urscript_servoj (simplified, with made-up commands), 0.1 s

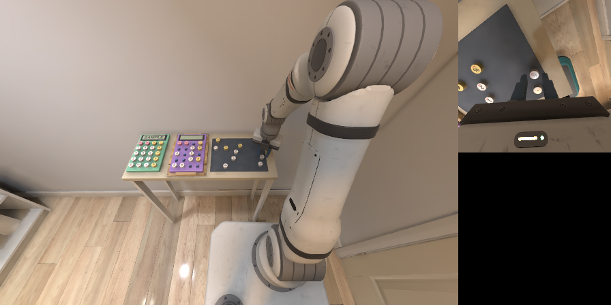R joints -2 17 128 1 34 23, 458 13 40, 1 1 -100, -37 -93 -1, 28. Torso joints 404. Camera -2 152 628, 62 2 -79, 3 -100 0
servoj([-0.0302, 0.2992, 2.2339, 0.0090, 0.6018, 0.4043])
rq_move(191)
set_torso([0.404])

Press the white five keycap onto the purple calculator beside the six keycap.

servoj([-0.0314, 0.3013, 2.2326, 0.0047, 0.6011, 0.4096])
